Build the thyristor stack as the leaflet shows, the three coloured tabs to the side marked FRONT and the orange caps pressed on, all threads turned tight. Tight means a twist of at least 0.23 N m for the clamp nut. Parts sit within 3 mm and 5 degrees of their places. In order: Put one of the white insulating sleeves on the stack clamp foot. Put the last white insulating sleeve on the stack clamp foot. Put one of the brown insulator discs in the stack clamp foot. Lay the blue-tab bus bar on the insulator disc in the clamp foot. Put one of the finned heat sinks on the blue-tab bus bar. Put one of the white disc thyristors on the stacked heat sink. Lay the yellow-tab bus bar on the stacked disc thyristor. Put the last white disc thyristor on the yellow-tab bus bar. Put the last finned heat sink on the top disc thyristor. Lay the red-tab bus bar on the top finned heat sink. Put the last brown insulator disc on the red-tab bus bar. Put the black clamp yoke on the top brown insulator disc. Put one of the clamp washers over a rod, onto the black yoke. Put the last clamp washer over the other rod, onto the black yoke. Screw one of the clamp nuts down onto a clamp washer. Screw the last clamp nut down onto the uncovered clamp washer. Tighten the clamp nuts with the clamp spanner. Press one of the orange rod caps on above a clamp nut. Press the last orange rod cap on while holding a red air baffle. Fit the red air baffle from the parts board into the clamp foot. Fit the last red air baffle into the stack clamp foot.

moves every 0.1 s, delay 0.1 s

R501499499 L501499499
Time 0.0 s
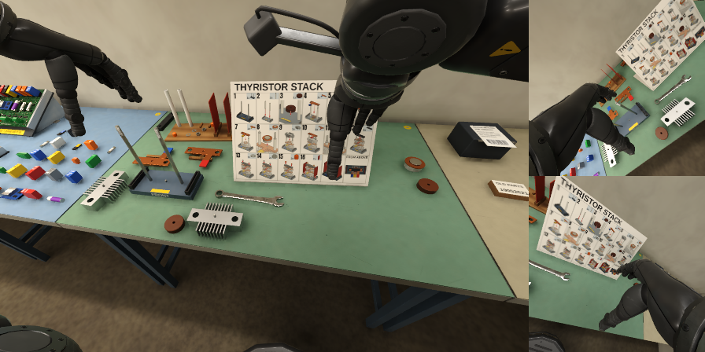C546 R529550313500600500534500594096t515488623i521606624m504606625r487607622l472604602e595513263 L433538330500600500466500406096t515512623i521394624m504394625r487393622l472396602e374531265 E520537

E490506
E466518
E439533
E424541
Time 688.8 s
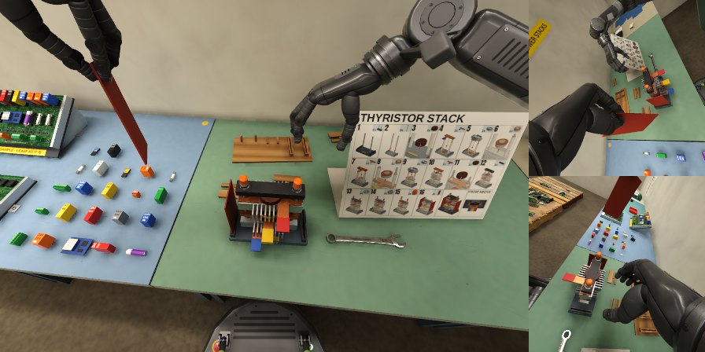C552 R533565323491597477404498527068t515505624i521589625m504588626r488588622l473589609e619539283 L453528314500599512403503474000t516462624i522448626m504449624r487452622l473451609e379526268 E500548

R558493498505506497500 L558504488505509500500e523484523
R558493498505506497500 L558504489505509500500
R557493498505506497500 L558504488504509500500
R558492499505505497500 L559504488504508500500t500486495i498511496r501503499
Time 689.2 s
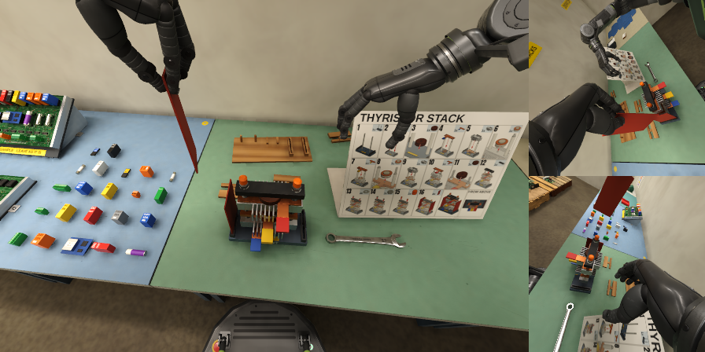C552 R558563323493599485407499536069t515504624i521589625m504589626r488589622l473591608e631541265 L478530310501598519401503487000t516462624i522448626m504449624r487452622l473451609e390519281 E500548

R557493499505505496500 L558504489504508500500e537483525
R557493499505506496500 L558504489505509500500e540482523
R556493498505506497500 L557505489505509500500i499512495e542484522
R553492498505505497500 L556508488504509500500e544487521
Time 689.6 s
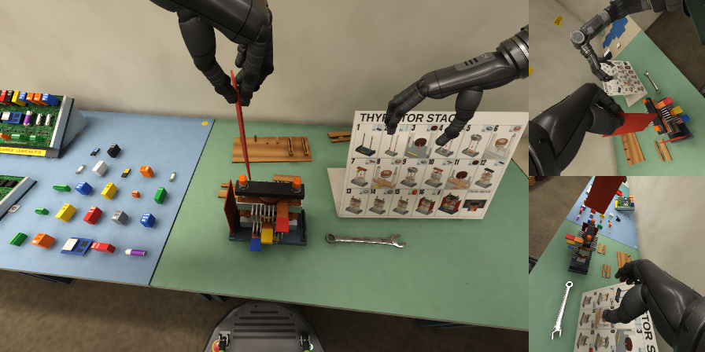C552 R577561323496600491409500542070t515504624i521589625m504589626r488589622l473591608e635542256 L498532306502597523400503497000t516462624i521448626m504449624r487452622l473451609e401514288 E500548

R551493498505505497500 L555513489504509500500
R541495499504504497500 L550523490504508500500
R531496499503503498500 L542533492504508500500
R520496499502502499500 L530545493504507500500e523512515
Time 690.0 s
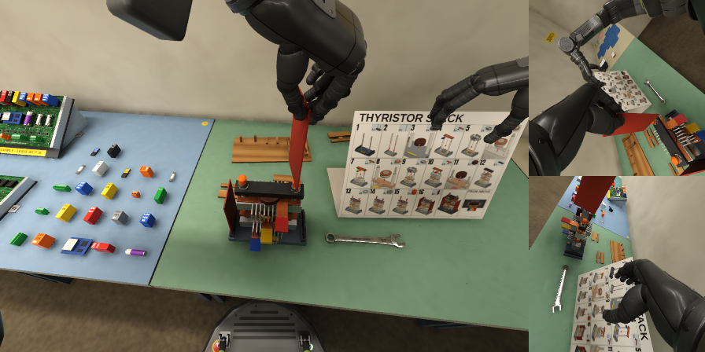C552 R596559323499600498412500548070t515504624i521589625m504589626r488589622l473591608e637543248 L519537303504596528400502509000t516462624i521448626m504449624r487452623l473451609e418511296 E500548

R512497500501502499500 L519552495503506500500e515516513
R505498500501501499500 L509556497503504499500e507519511
R501498499 L503557499502504499500e503524511
L499557499502503500500e501527511
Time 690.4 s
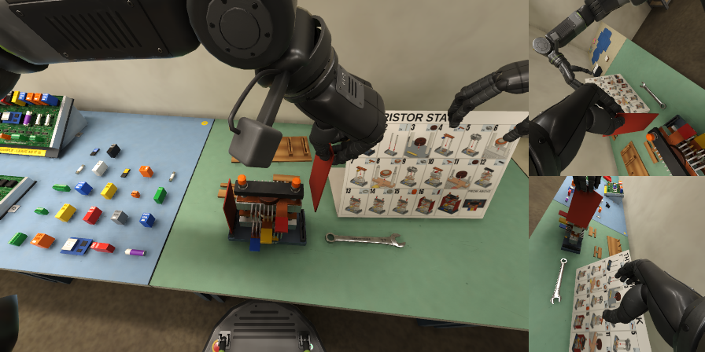C552 R603558323500600500413500550070t515504624i521589625m504589626r488589622l473591608e638543246 L528556301506595532401501517000t516462624i522448626m504449624r487452623l473451609e424516301 E500548

L499553499501503500500e503527510
L499543499501502500500e502522508
L499533499501502500500e502517506
L499522499e501510503
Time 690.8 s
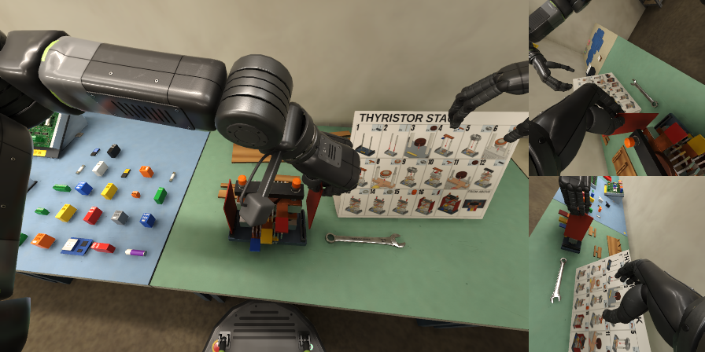C552 R603558323500600500413500550070t515504624i521589625m504589626r488589622l473591608e638543246 L529578301507594533402500521000t516462624i522448626m504449624r487452623l473451609e425528305 E500548

L499514498
L499506499
hold
hold
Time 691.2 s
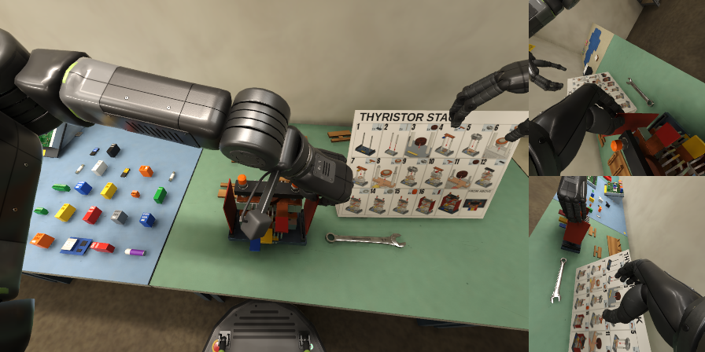C552 R603558322500600500413500550070t515504624i521589625m504589626r488589622l473591608e638543246 L529583301508594533402500522000t516462624i522448626m504449624r487452623l473451609e425529305 E500548

hold
hold
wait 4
R497498499 L498499499
hold
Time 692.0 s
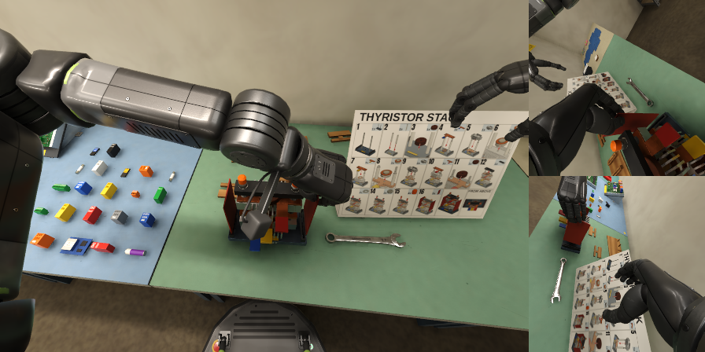C552 R603558322500600500413500550070t515504624i521589625m504589626r488589622l473591608e638543246 L529583301508594533402500522000t516462624i522448626m504449624r487452623l473451609e425529305 E500548

hold
hold
L498502498503500500500t499486495i499511496r501503498
L498505496505500500500
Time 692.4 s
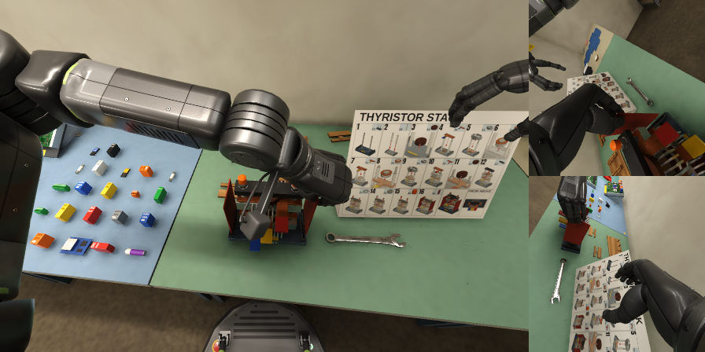C552 R602558322500600500413500550070t515504624i521589625m504589626r488589622l473591608e638543246 L529583301508594534402500522000t516462624i522448626m504449624r487452623l473451609e425529305 E500548

L498508494507501500500
L499509494507501499500
L499511495506500499500
L499512497504500500500
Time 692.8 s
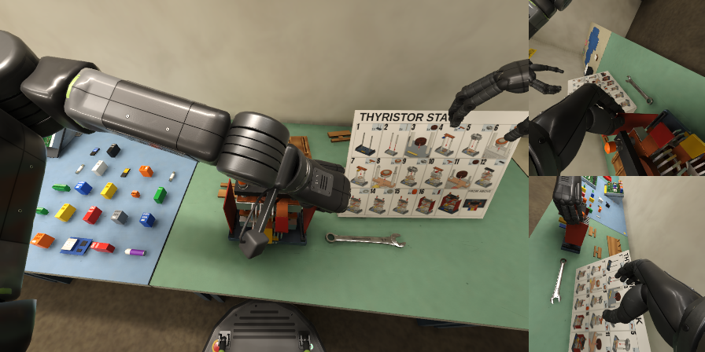C552 R602558322500600500413500550070t515504624i521589625m504589626r488589622l473591608e638543246 L528587299508590542403499522000t516462624i522448626m504449624r488452622l473451609e426530306 E500548

L499512498502500500500
L499510499
L499505499
hold
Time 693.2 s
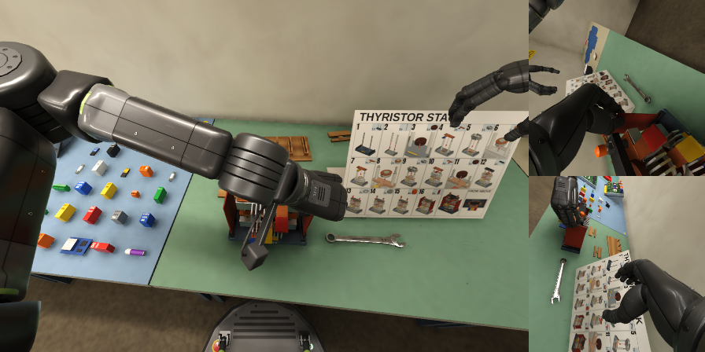C552 R602558322500600500413500550070t515504624i521589625m504589626r488589622l473591608e638543246 L528591299508590543403498522000t516462624i522448626m504449624r488452622l473451609e427533307 E500548

hold
L499499499
hold
hold
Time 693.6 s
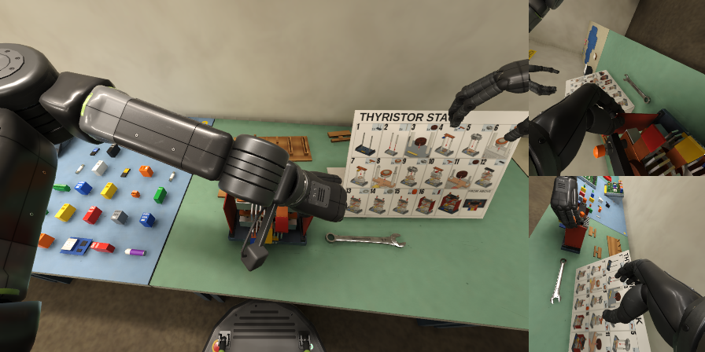C552 R602558322500600500413500550070t515504624i521589625m504589626r488589622l473591608e638543246 L528591299508590543403498522000t516462624i522448626m504449624r488452622l473451609e427533307 E500548

hold
L499501499
L500504499
L500505498500499500500
L499504497
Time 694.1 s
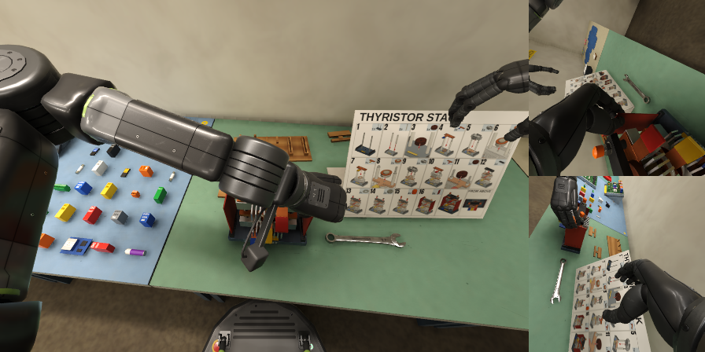C552 R602558322500600500413500550070t515504624i521589625m504589626r488589622l473591608e638543246 L529592299508590543403498522000t516462624i522448626m504449624r488452622l473451609e427535307 E500548

L499502497
L499501497499500500500
L499501499
L499501501498500500500
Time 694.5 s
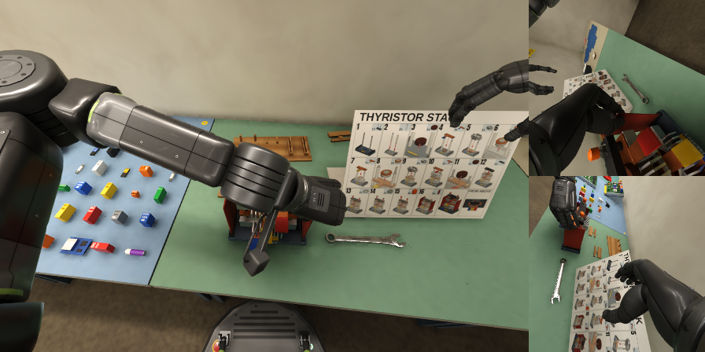C552 R602558322500600500413500550070t515504624i521589625m504589626r488589622l473591608e638543246 L529594298508590543402498521000t516462624i522448626m504449624r488452622l473451609e428535307 E500548

L499501503498500500500
L499501503498500500500
L499501502
L499500500499500500500
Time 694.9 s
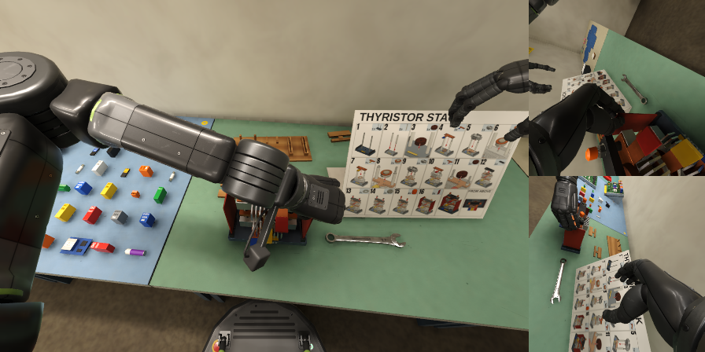C552 R602558322500600500413500550070t515504624i521589625m504589626r488589622l473591608e638543246 L529595299508591540402499522000t516462624i522448626m504449624r488452622l473451609e427536307 E500548

hold
hold
hold
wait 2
L499500501499500500500
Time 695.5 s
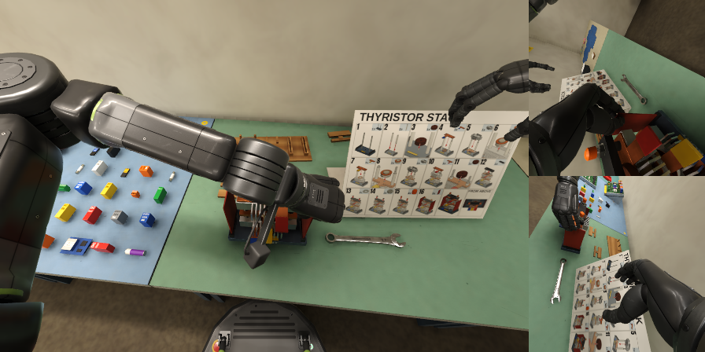C552 R602558322500600500413500550070t515504624i521589625m504589626r488589622l473591608e638543246 L529595299508591540402499522000t516462624i522448626m504449624r488452622l473451609e427536307 E500548

L500501503498500500500
L500502505496500500500
L500502505
L499501503498499500500
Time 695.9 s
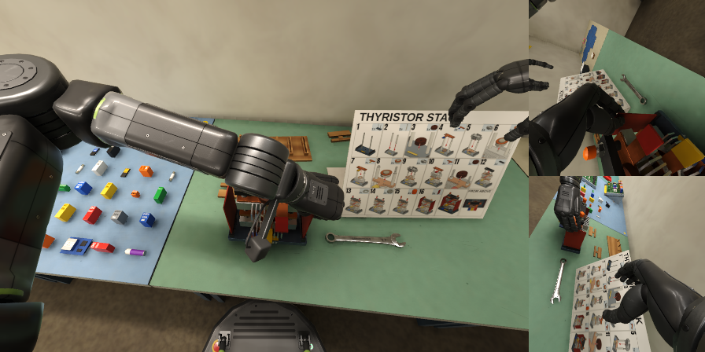C552 R602558322500600500413500550070t515504624i521589625m504589626r488589622l473591608e638543246 L529596301508593536402499522000t516462624i522448626m504449624r488452622l473451609e427537307 E500548

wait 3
Lt500493498i499506498m500501500r500502499
Lt500499500i500501500m500501500r500501500
Lt500501500i500499500m500499500r500499500l500499500
Lt500501500i500498501m500498500r500498500l500498500
Lt500502500i500497500m500497500r500496500l500497500
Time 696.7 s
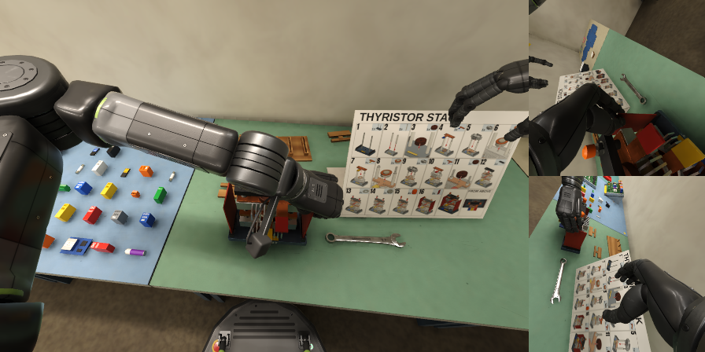C552 R602558322500600500413500550070t515504624i521589625m504589626r488589622l473591608e638543246 L529596301507593536402499521001t516464625i523447626m504449625r487451622l473450609e427537307 E500548

Lt500502500i500497500m500496500l500496500
Lt499505499i500492499m500493500r500491500l500490500
Li499492499r500491499l500492500
Lt499502500i499495499l500493500
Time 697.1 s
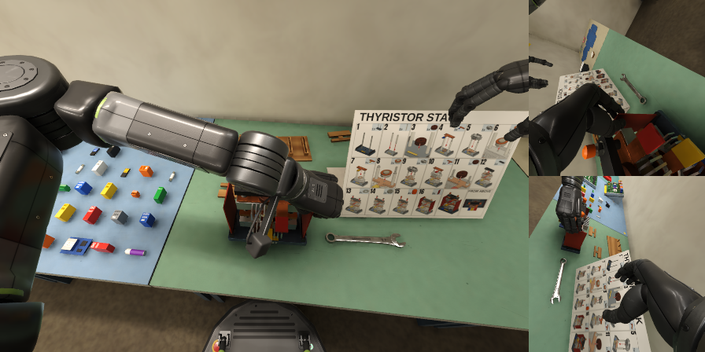C552 R602558322500600500413500550070t515504624i521589625m504589626r488589622l473591608e638543246 L529596301507593536402499521011t516468624i522442626m504442625r487443622l473442609e427537307 E500548

Lt499499500i499498499l500495500
L499495498m500499501l500497500
L500488495e502489499
L500478492e504481497
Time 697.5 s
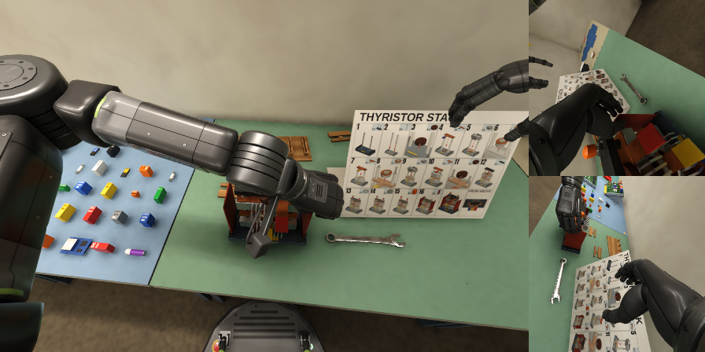C552 R602558322500600500413500550070t515504624i521589625m504589626r488589622l473591608e638543246 L529594300507593536402499521012t515467624i521440625m504440625r487440621l473437609e427535307 E500548

L501468489
R499499499 L501462490
L500457493
L499461498
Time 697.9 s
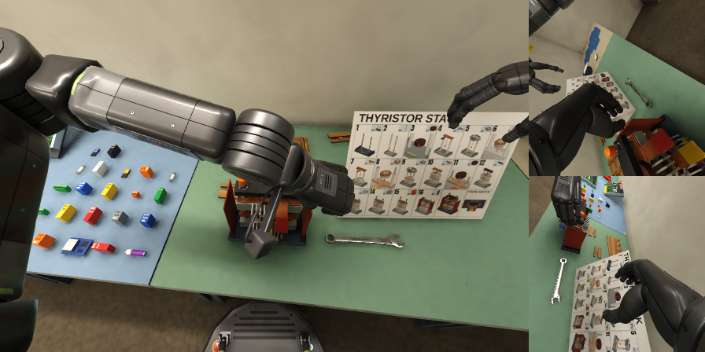C552 R602558323500600500413500550070t515504624i521589625m504589626r488589622l473591608e638543246 L529582298507593536402499521012t515467624i521440625m504440626r487439621l473437609e427527305 E500548

L499467500
L499477500
L499483500
L499489499
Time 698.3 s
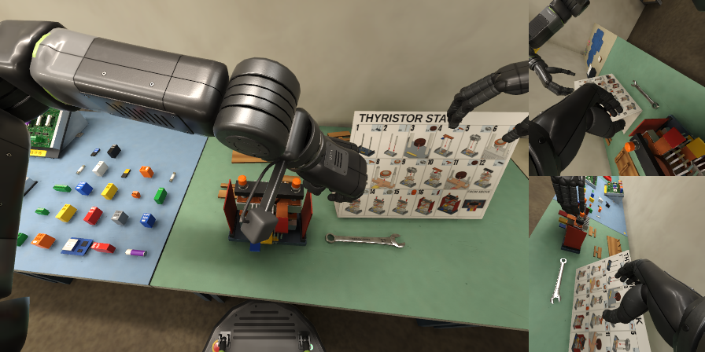C552 R602558323500600500413500550070t515504624i521589625m504589626r488589622l473591608e638543246 L530572298507593536402499521012t515467624i521440625m504440626r487439621l473437609e426522304 E500548

hold
hold
hold
hold
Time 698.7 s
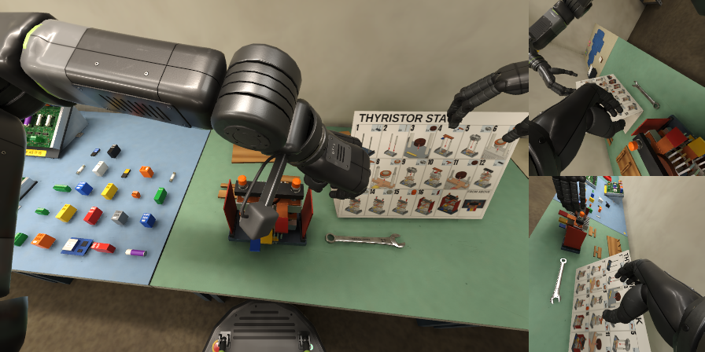C552 R602558323500600500413500550070t515504624i521589625m504589626r488589622l473591608e638543246 L529571297507593536402499521012t515467624i521440625m504440626r487439621l473437609e426521303 E500548

hold
L488498502499499500500
L475497504498497499500e477501492
L459495508496494499500e459503486
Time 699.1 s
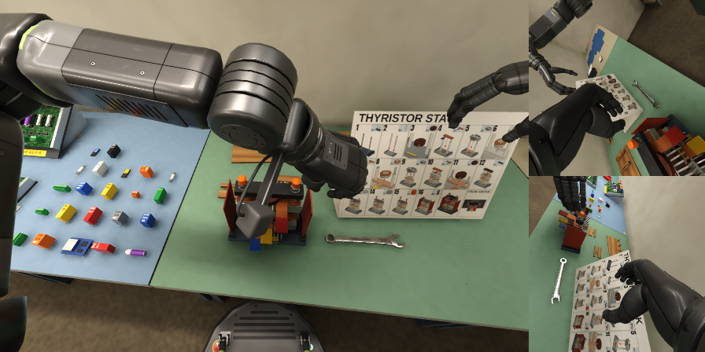C552 R602558323500600500413500550070t515504624i521589625m504589626r488589622l473591608e637543246 L526570298507594535402500519012t515467624i521440625m504440626r487439621l473437609e422521302 E500548

L448494510496492499500t500503500i500497500m500497500r500497500l500497500e448506480
L441493511495490499500t500508500i500491500m500492500r500491500l500492500e444509474
L439493511495490499500t500514500i500486500m500488499r500487500l500487500
L439493511494490500500t500517500i500483500m500487499r500483500l500485500
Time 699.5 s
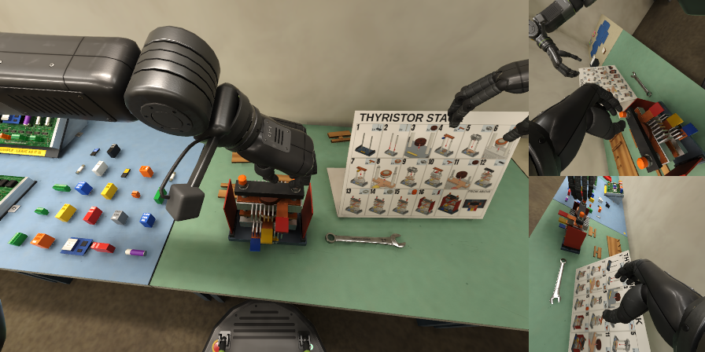C552 R602558323500600500413500550070t515504624i521589625m504589626r488589622l473591608e638543246 L505568302505595530400502507026t515473624i521432625m504433625r487432621l472430609e401525293 E500548

L440493512495490500500t500518500i500482500m500486500r501487501l500483500
L439494512495490500500t500517500i500484500m500484501r500483500l501486500
L439494512495490499500m500486500e457515455
L438494512494490499500m500491500
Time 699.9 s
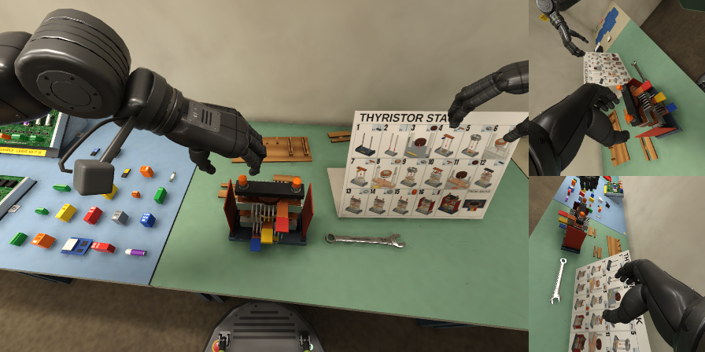C552 R603558323500600500413500550070t515504624i521589625m504589626r488589622l473591608e638543246 L485566306502597525400503496062t514492625i521414625m504417626r488415622l473412609e387530282 E500548

L439493512495490500500l500497499
L439493512495490500500
L439493513495490500500l499498499
L438494513494490499500
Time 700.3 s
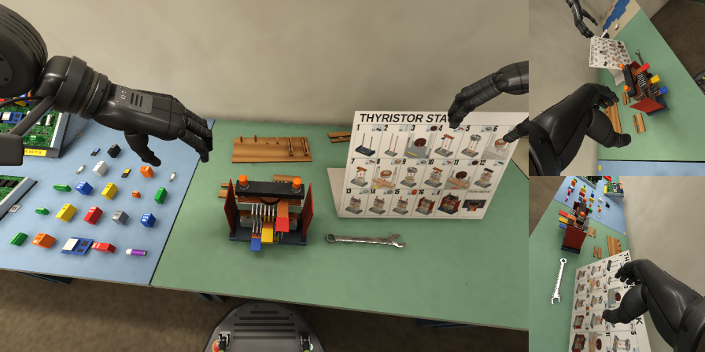C552 R603558323500600500413500550070t515504624i521589625m504589626r488589622l473591608e638543246 L459564312500599517402504481070t514496624i521411625m504411625r487410621l473409608e372537261 E500548

L439494512495490500500
L439493512495490500500
L439493512495490500500
L438493513495490499500
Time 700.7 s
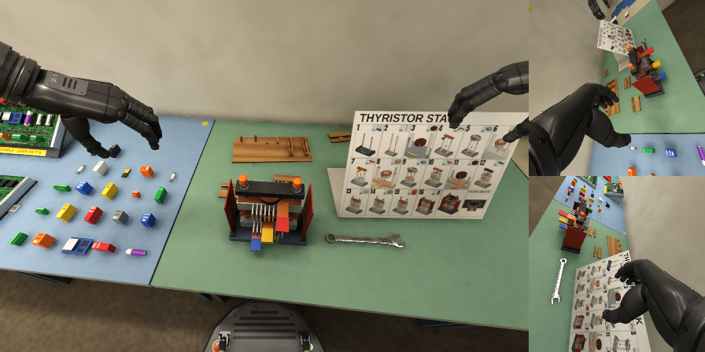C552 R603558323500600500413500550070t515504624i521589625m504589626r488589622l473591608e638543246 L436562316500599510405503468070t515496624i521411625m504411625r487410621l472409608e368541250 E500548

L439494513495490499500
L441494513495491500500
L443494512495491500500
L453495510496492500500e500497497
